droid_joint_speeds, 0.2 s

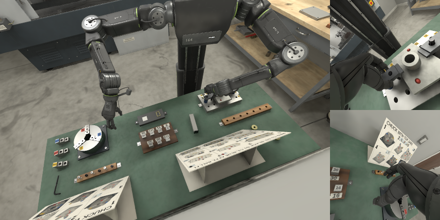R joints 12 89 -31 111 50 -48 59, 463 -462 205, 0 0 -100, 94 -34 0, 65, tips 13 0 104, 20 78 105, 5 78 105, -8 34 56, -18 33 50. L joints 67 32 -109 110 99 -66 -93, 263 67 78, 0 0 -100, 97 26 0, 23, tips 13 -18 105, 20 -54 106, 4 -54 105, -8 -36 47, -18 -35 43. Torso joints 887. Base. Camera 842 -196 815, -56 -4 -83, 6 99 -8

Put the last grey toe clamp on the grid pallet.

[0.00, 0.00, 0.00, 0.00, 0.00, 0.00, 0.00, 0.19, 0.000, 0.000, 0.000, 0.000, 0.000, 0.000, 0.000, 0.000, 0.000, 0.000, 0.000, 0.000, 0.000, 0.000, 0.000, 0.00, -0.04, -0.09, -0.06, 0.00, 0.08, -0.04, 0.90, 0.000, 0.000, 0.000, 0.000, 0.000, 0.000, 0.000, 0.000, 0.000, 0.000, 0.000, 0.000, 0.000, 0.000, 0.000, 0.002, 0.000, 0.000, 0.00]
